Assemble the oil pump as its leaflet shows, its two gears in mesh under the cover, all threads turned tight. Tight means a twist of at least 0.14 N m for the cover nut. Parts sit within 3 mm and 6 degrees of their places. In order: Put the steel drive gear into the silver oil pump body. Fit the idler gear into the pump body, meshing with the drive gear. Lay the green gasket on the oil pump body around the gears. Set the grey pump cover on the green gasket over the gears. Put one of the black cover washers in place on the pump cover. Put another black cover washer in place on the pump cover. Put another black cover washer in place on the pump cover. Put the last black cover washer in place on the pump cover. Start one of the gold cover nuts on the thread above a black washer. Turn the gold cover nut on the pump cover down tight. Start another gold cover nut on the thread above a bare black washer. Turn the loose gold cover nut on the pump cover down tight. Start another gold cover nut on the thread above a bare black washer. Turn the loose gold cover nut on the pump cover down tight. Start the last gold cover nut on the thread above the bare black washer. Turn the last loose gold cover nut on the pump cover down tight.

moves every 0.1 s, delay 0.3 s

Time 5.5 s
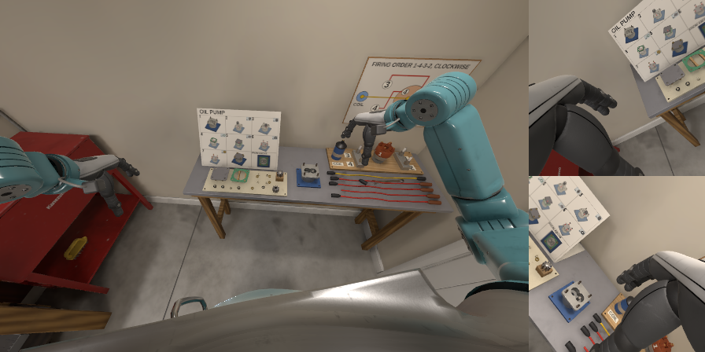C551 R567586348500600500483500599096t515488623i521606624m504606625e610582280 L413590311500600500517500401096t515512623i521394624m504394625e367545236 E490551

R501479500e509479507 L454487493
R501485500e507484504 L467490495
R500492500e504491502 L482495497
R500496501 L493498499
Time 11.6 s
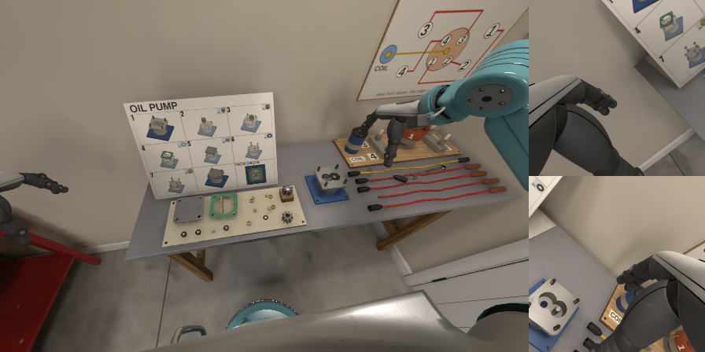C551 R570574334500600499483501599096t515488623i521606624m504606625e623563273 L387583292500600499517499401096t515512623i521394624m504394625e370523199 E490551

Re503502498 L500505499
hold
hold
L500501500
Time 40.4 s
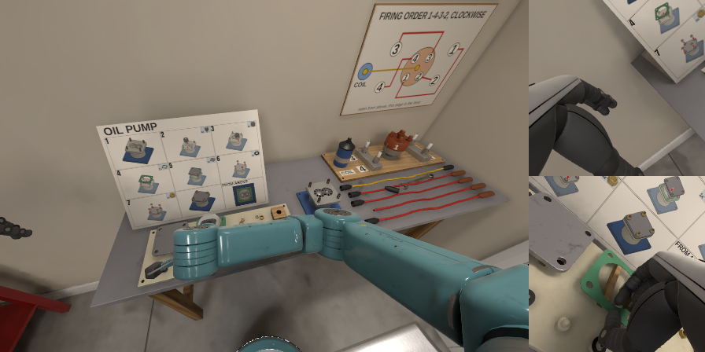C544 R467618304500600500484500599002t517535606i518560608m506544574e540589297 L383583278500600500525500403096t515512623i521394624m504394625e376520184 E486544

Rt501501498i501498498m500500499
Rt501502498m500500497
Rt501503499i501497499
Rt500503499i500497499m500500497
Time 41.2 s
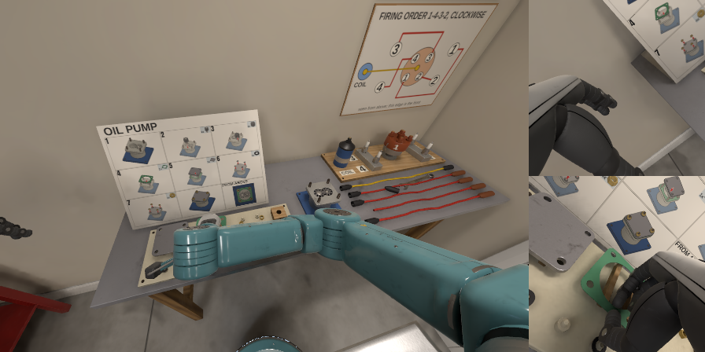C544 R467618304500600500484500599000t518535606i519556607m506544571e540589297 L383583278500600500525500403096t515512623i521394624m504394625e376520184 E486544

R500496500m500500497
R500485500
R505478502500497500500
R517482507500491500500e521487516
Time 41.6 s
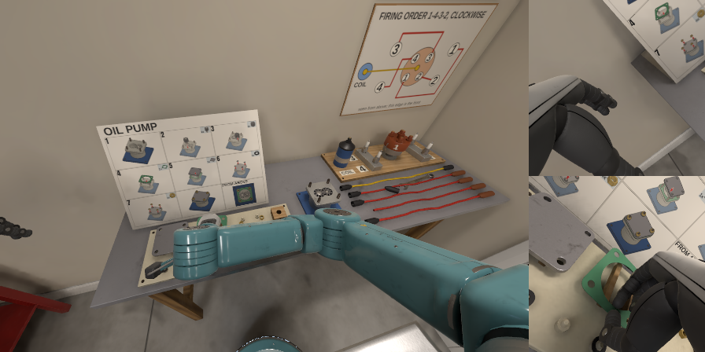C544 R467618304500600500484500599000t518535607i519555608m506544568e540589297 L383583278500600500525500403096t515512623i521394624m504394625e376520184 E486544

R531488515500485500500e543486522
R543489520499480500500e563486520
R550487523499476500500e576484514
R554486525500474500500i501496498e582479506
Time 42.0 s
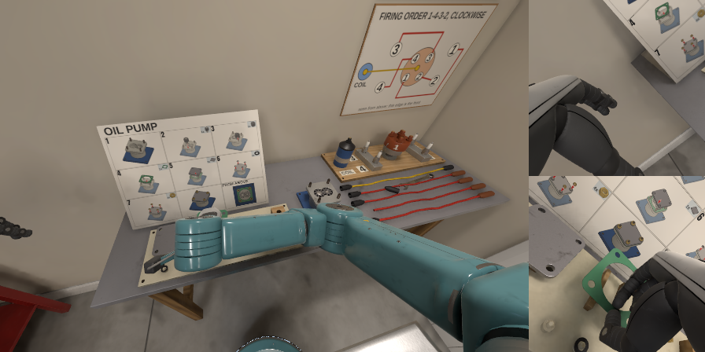C544 R470612305500600500479500598000t518535607i519555608m506544565e542586300 L383583278500600500525500403096t515512623i521394624m504394625e376520184 E486544

R554486525500474500500
R554486525500474500500
R554487525500474500500
R555487525499474499500
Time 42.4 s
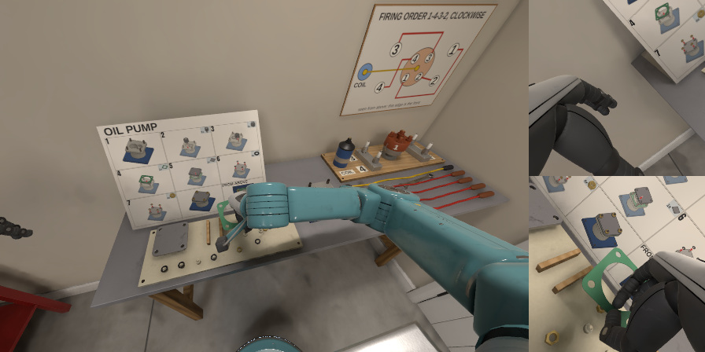C544 R489607315500600500448500585000t518536607i519555608m506544565e572579306 L383583278500600500525500403096t515512623i521394624m504394625e376520184 E486544

R555488526499474499500
R555489526500473500500
R555492526500473500500
R555495525500473500500
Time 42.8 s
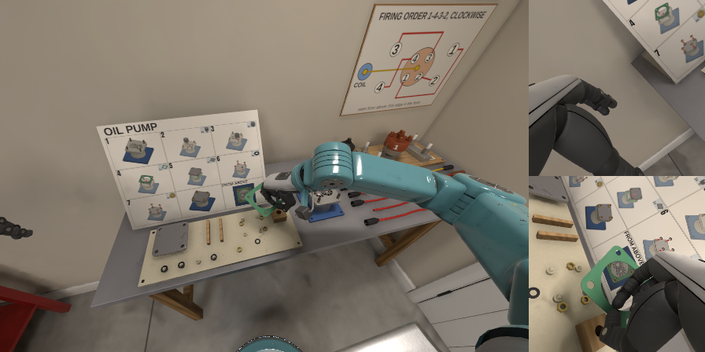C544 R515600326501600500417501556000t518535607i519554607m506544565e607563297 L383583278500600500525500403096t515512623i521394624m504394625e376520184 E486544

R554498525500474500500
R553499524500474500500
R545502520500474500500
R531508514500472500500
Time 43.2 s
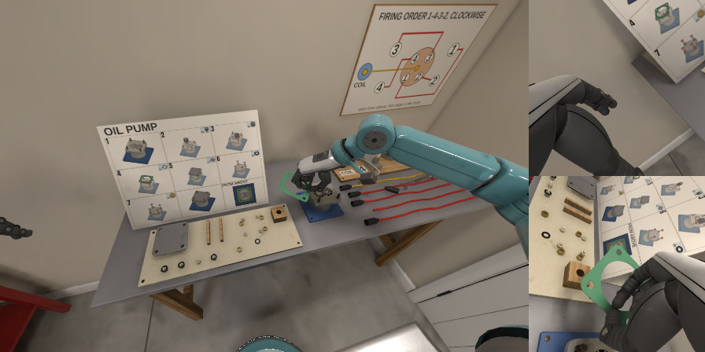C544 R535597336501600500404500526000t518535607i519554607m506544565e616557290 L383583278500600500525500403096t515512623i521394624m504394625e376520184 E486544

R516512507500475499500
R506508503500485499500
hold
R500500499500499499500
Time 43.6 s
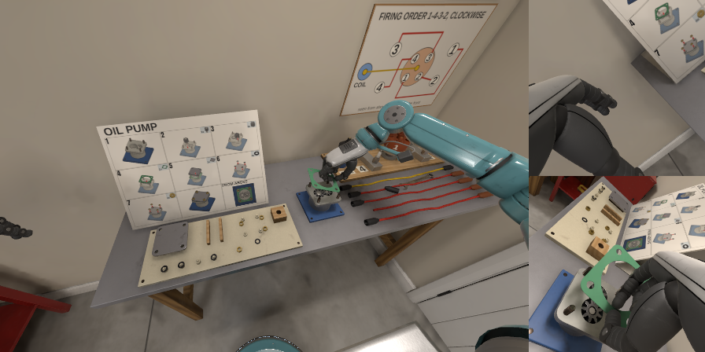C544 R554598344499600500401499490000t518535607i519554607m506544565e615557291 L383583278500600500525500403096t515512623i521394624m504394625e376520184 E486544

hold
hold
R499502500501499497500
R498503500503498493500
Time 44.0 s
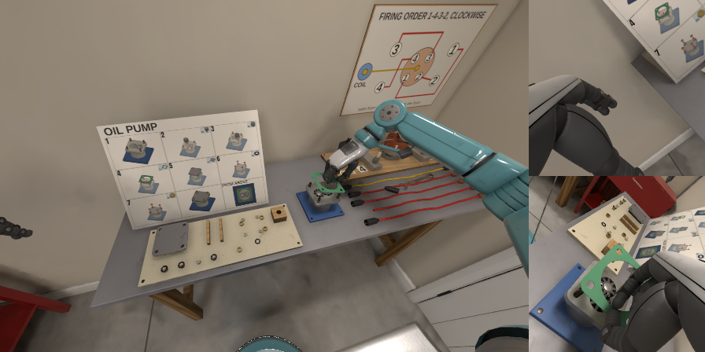C544 R555600345500600500403500476000t518535607i519554607m506544565e613558293 L383583278500600500525500403096t515512623i521394624m504394625e376520184 E486544

R498504499504498490500
R498505499504498490500
R498505499503498490500
R498504499503498490500
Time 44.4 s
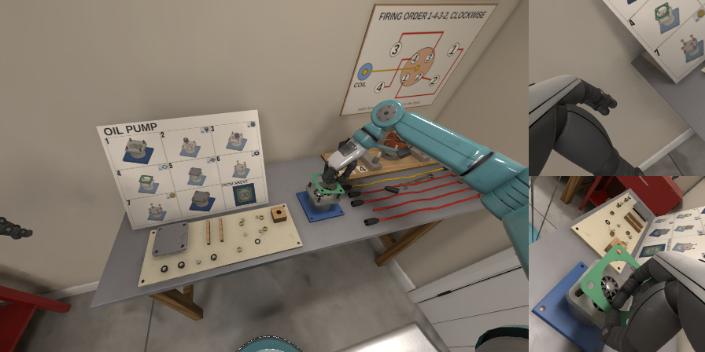C544 R555601345505600502403505475000t518535607i519554607m506544565e612558294 L383583278500600500525500403096t515512623i521394624m504394625e376520184 E486544

R499503499502498493500
hold
hold
R500501501500501500500
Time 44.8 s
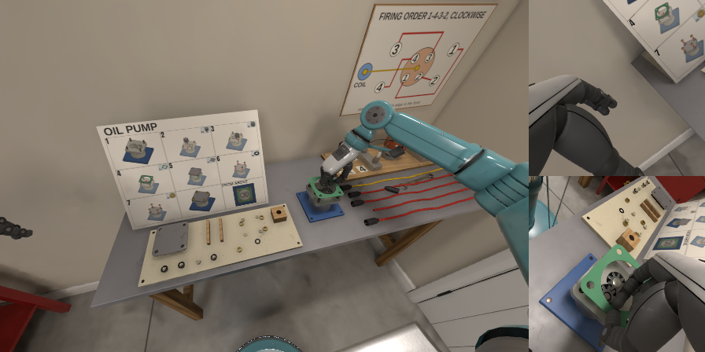C544 R555603345519598507406520473000t518535607i519554607m506544565e610558296 L383583278500600500525500403096t515512623i521394624m504394625e376520184 E486544

R499502501
R499504500500501500500
R500505500e502498499
R501506500
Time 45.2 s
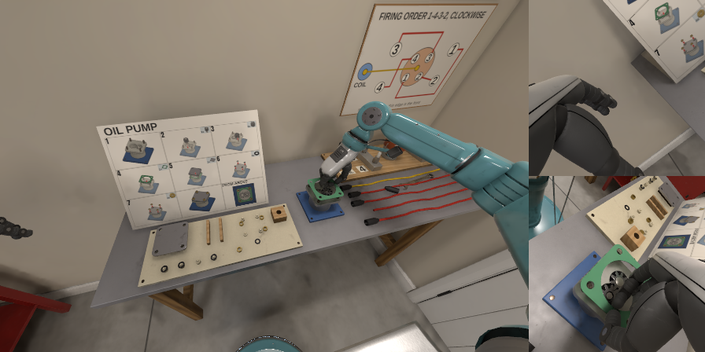C544 R555603345522597508407523472000t518535607i519554607m506544565e610558296 L383583278500600500525500403096t515512623i521394624m504394625e376520184 E486544

R500507500
R500509500
R500509500
R500506500
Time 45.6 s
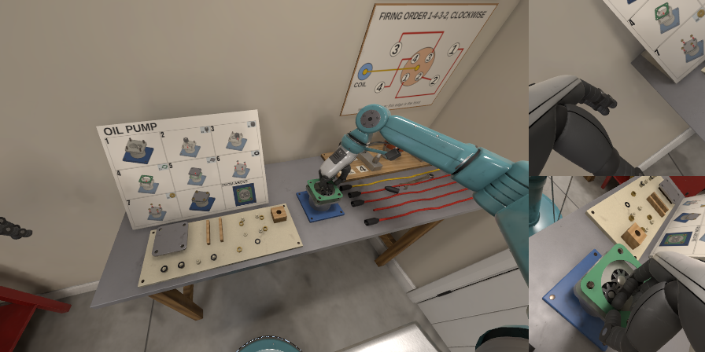C544 R555605345522597508407523473000t518535607i519554607m506544565e610558296 L383583278500600500525500403096t515512623i521394624m504394625e376520184 E486544

hold
R501504500
hold
hold
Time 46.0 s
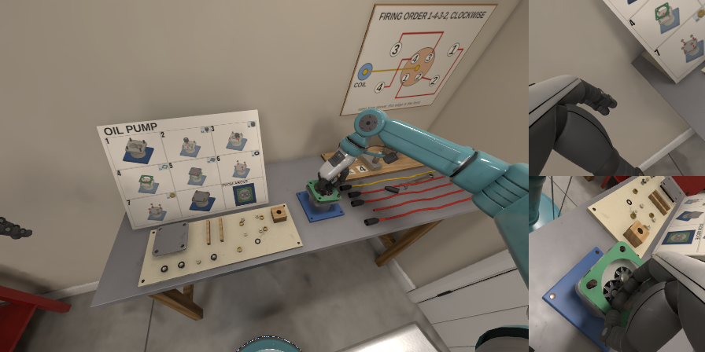C544 R555607345521597508406523473000t518535607i520553606m506544565e610559296 L383583278500600500525500403096t515512623i521394624m504394625e376520184 E486544

R501498500
R501492500
R501487500
R500486500
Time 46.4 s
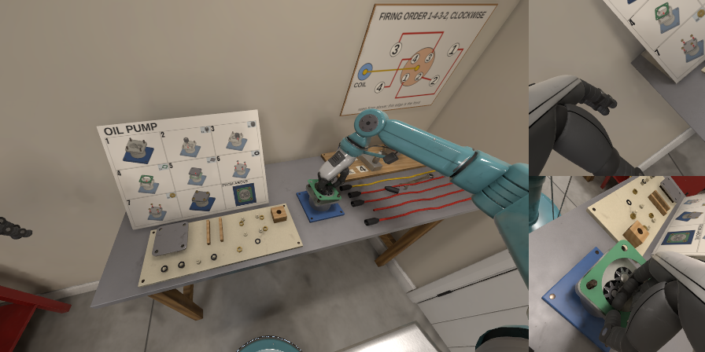C544 R555607345521597508406522473000t518535607i520552606m506544565e610559296 L383583278500600500525500403096t515512623i521394624m504394625e376520184 E486544

R500491500
hold
hold
R500501500501500497500
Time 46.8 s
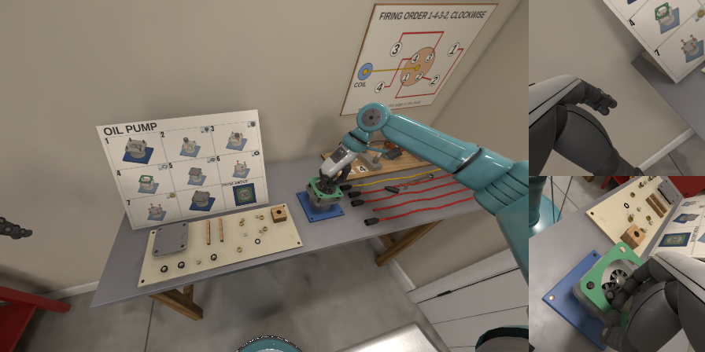C544 R555603345522597508406523473000t518535607i519553606m506544565e610557296 L383583278500600500525500403096t515512623i521394624m504394625e376520184 E486544

R499501500502500493500
R498502500502500492500
R498502500502500492500
hold
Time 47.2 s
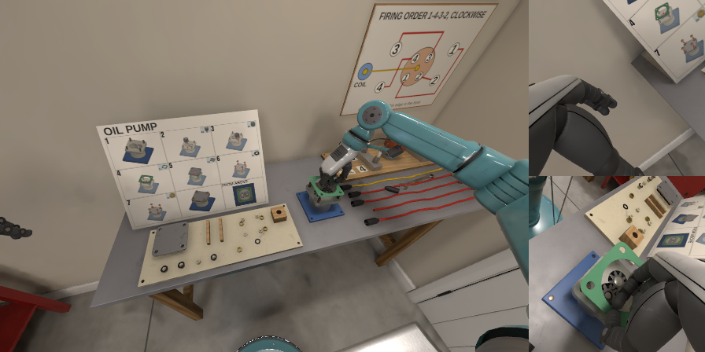C544 R555603345523597508407525473000t518535607i519553606m506544565e610557296 L383583278500600500525500403096t515512623i521394624m504394625e376520184 E486544

hold
hold
R500501499
R501502499
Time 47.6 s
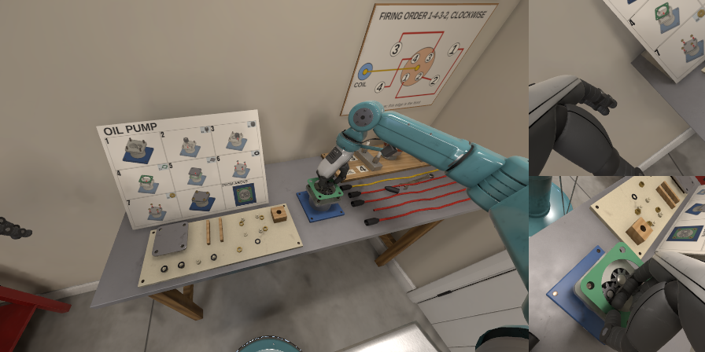C544 R555603345533594511410535474000t518535607i519553606m506544565e608557298 L383583278500600500525500403096t515512623i521394624m504394625e376520184 E486544

R501503500
R500505500
R500507500
R500508500
R500509500
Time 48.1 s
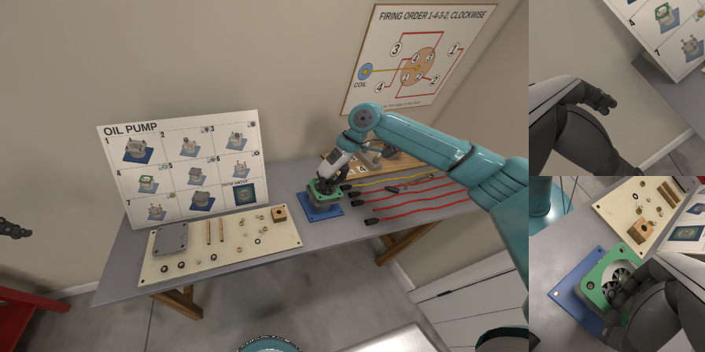C544 R555604345533594511410534474000t518535607i519553606m506544565e608557298 L383583278500600500525500403096t515512623i521394624m504394625e376520184 E486544

R500509500
R500507500
R501507500
Rt500505497m500501500
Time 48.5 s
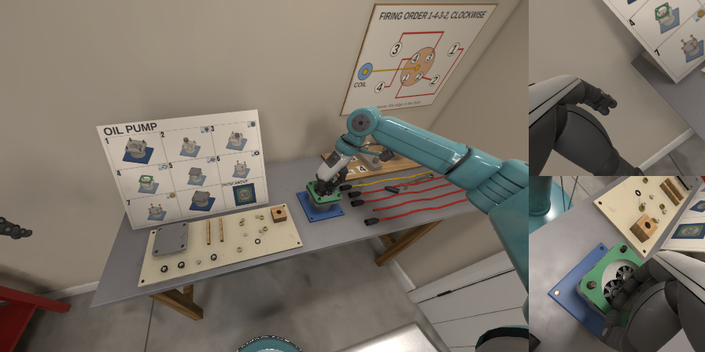C544 R555607345533594511410534474000t518535607i520552606m506544565e608558298 L383583278500600500525500403096t515512623i521394624m504394625e376520184 E486544

hold
hold
R502500500
R502494500t500506497i499500502m500500499
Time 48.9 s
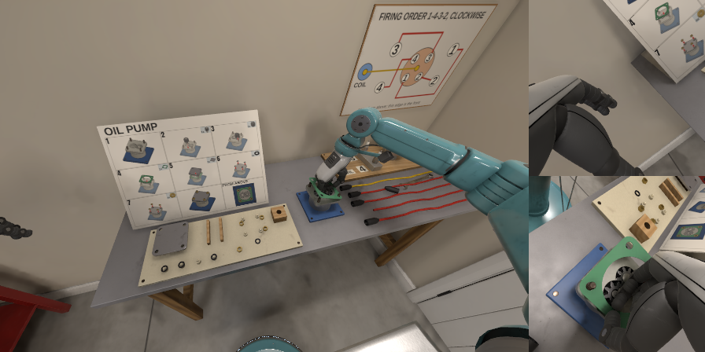C544 R555607345532594511409534474000t518534607i520551605m506544565e608558298 L383583278500600500525500403096t515512623i521394624m504394625e376520185 E486544

R501489500
R500486500
R500491500
Ri501497498
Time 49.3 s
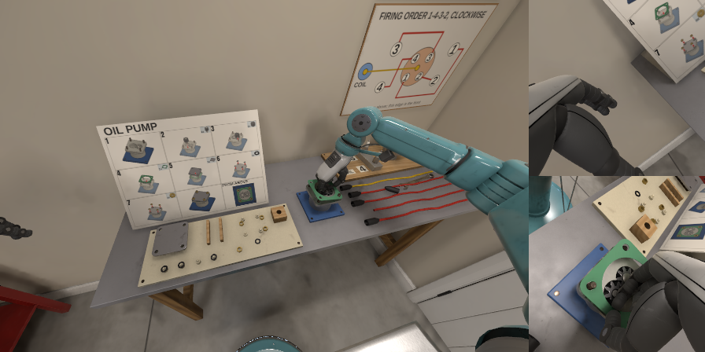C544 R555606344532594511410534474000t517535607i519552606m506545565e608558298 L383583278500600500525500403096t515512623i521394624m504394625e376520184 E486544

Rt501504499i501496498
Ri501497498
Ri500496498
R501500501498500501500t500502499i500497498
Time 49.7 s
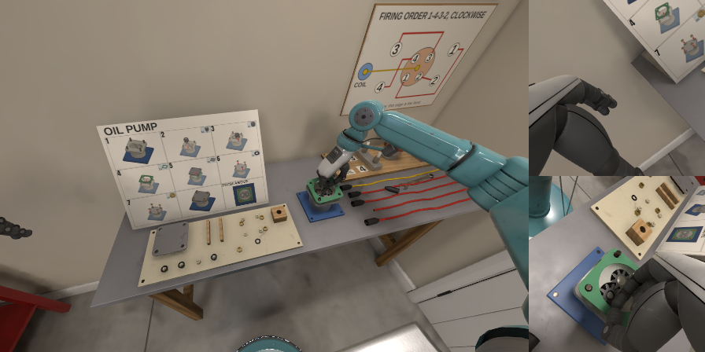C544 R555603344533594511410534474000t518537606i519553608m506544564e608557298 L383583278500600500525500403096t515512623i521394624m504394625e376520184 E486544

R501500501495500502500m500500501
R501501502492500504500
R501501503491500504500t500502499i501496498
R501501503493500504500t500503499m500500499
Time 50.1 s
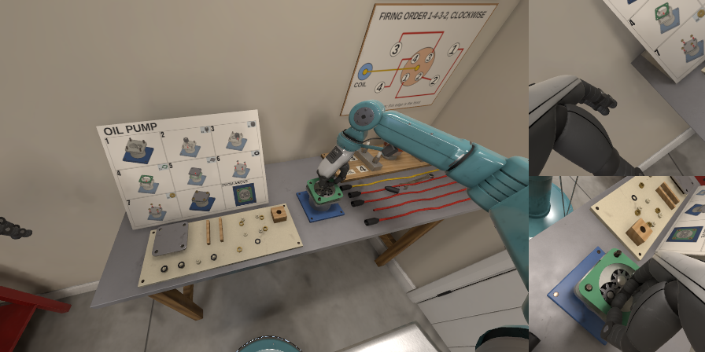C544 R555603345532594510410534474000t518538606i519553608m507544564e608557298 L383583278500600500525500403096t515512623i521394624m504394625e376520184 E486544

R501500502496500502500i501495497
Rt500502499i501496497
hold
Rm500500501
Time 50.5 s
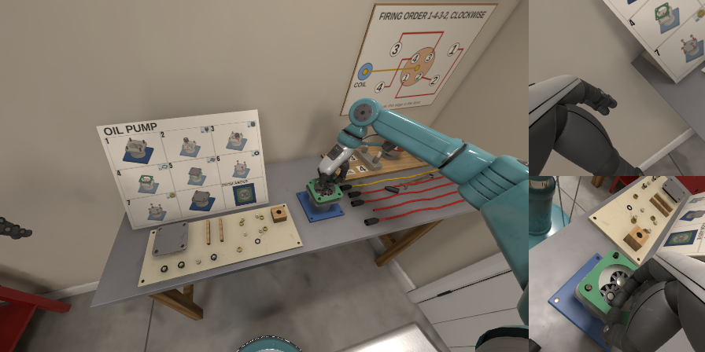C544 R555603345527596500408526470000t518538606i519553608m507544565e606558300 L383583278500600500525500403096t515512623i521394624m504394625e376520184 E486544

hold
R501499501496500503500
R501497501493500505500
R500498501495500504500
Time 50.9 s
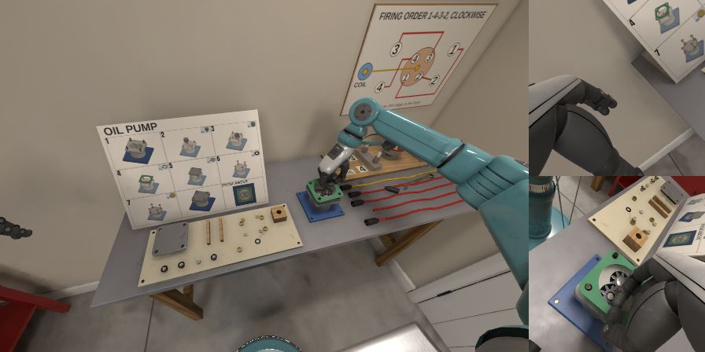C544 R555603345527596498408525470000t518539606i520554608m507544564e605558300 L383583278500600500525500403096t515512623i521394624m504394625e376520184 E486544

R500499500
hold
hold
hold
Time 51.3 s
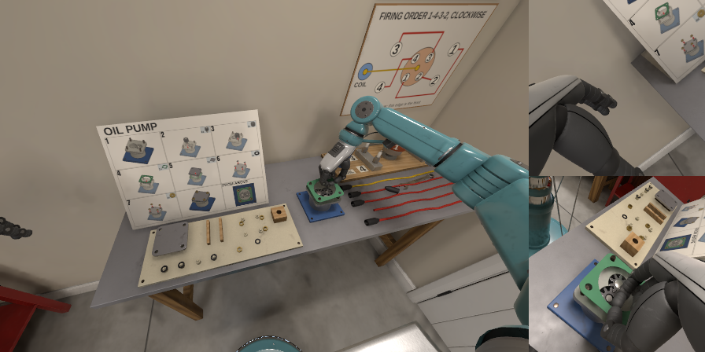C544 R555602345523597493407519469000t518539605i519554608m507544565e604558301 L383583278500600500525500403096t515512623i521394624m504394625e376520184 E486544

R501501500500501504500
R501502500500501508500
R501503500500501507500
R500505500
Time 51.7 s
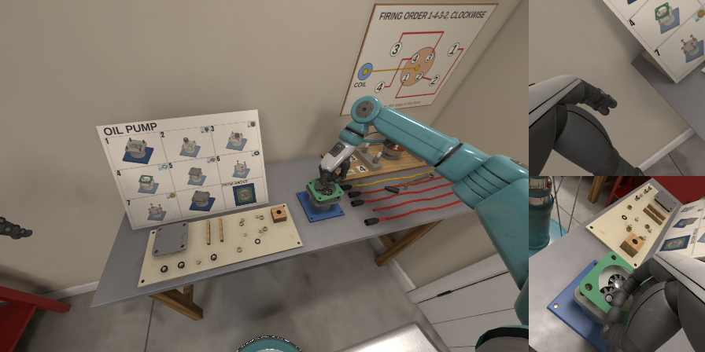C544 R555602345522597492407518469000t518538605i520554608m507544565e605558300 L383583278500600500525500403096t515512623i521394624m504394625e376520184 E486544

R500507500
R500508500
R500511500
R500514500
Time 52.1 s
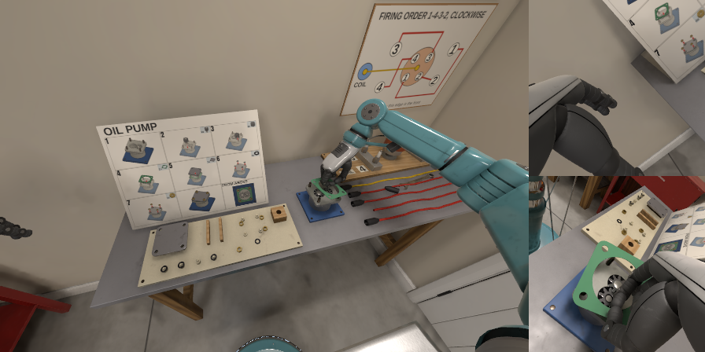C544 R555604345514599492405511470000t518539605i520553608m507544565e606559299 L383583278500600500525500403096t515512623i521394624m504394625e376520184 E486544

R500514500
hold
hold
R500508500
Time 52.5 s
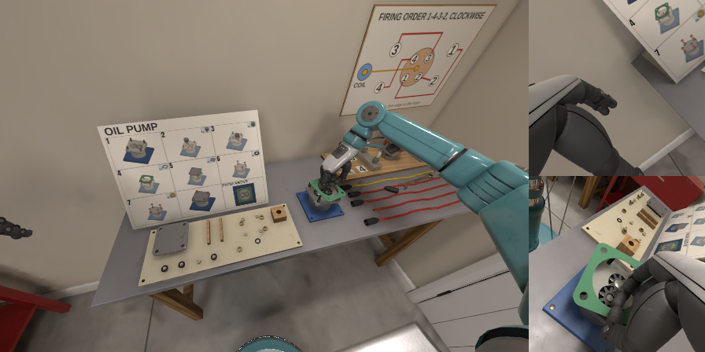C544 R555604345513599493405511470000t518538603i520552606m507544565e606560299 L383583279500600500525500403096t515512623i521394624m504394625e376520185 E486544

R500502500e500496501
R500496500
R500492500
R500492499
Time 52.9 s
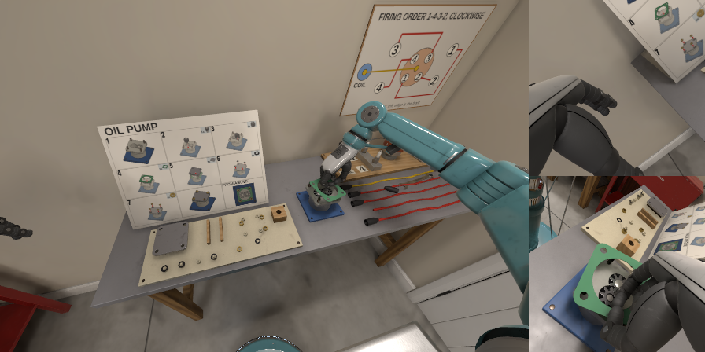C544 R555604345514599493405511470000t518538603i520552606m507544565e606559299 L383583278500600500525500403096t515512623i521394624m504394625e376520185 E486544

hold
hold
Rt500502500m500500499
hold
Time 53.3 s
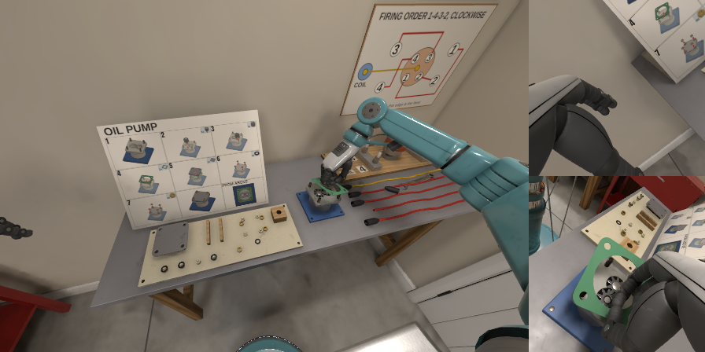C544 R555602344514599492405511470000t518539604i520552607m507544565e606558299 L383583278500600500525500403096t515512623i521394624m504394625e376520184 E486544

R500500500501502498500
R499500500503505495500
R499501500505507493500i500496498m500501499
R499501500506508492500
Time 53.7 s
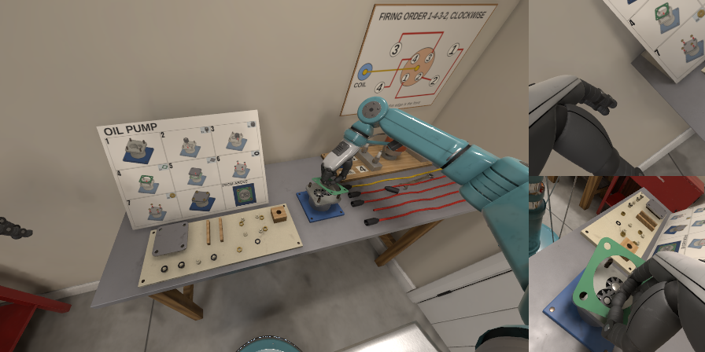C544 R555602344514599492405511470000t518540605i520552607m507544564e606558299 L383583278500600500525500403096t515512623i521394624m504394625e376520184 E486544

R499501500506509492500
R499501500506509492500
R499501500506508492500
R499501500506508492500
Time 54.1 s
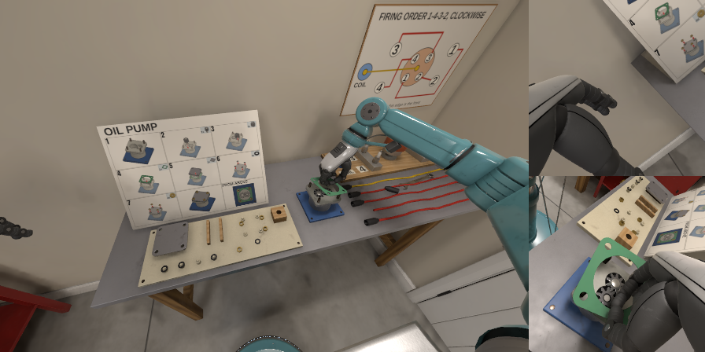C544 R555602345524597497405523481000t517540605i519552608m507545563e608557298 L383583278500600500525500403096t515512623i521394624m504394625e376520184 E486544

R499501500507508493500
R499501500507508493500
R499501499506506494500
hold
